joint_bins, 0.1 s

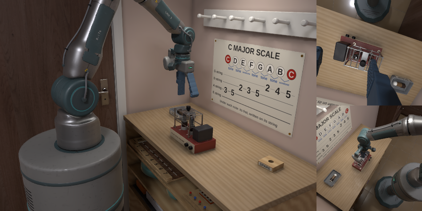R joints -4 21 109 1 50 10, 528 39 1099, 1 1 -100, 11 99 1, 89. Torso joints 265. Base. Camera -268 -921 1483, 54 77 -34, 82 -57 -1

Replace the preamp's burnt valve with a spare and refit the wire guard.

128 125 130 128 129 128 255 128 128 128 128
